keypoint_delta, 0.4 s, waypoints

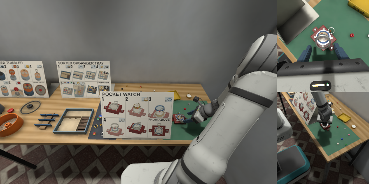R 319 641 429, -39 87 31, 61 0 79, 67. Base. Camera 716, 0 69 72, 100 0 0

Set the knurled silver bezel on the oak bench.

R487528508494496507498497504 B500500500
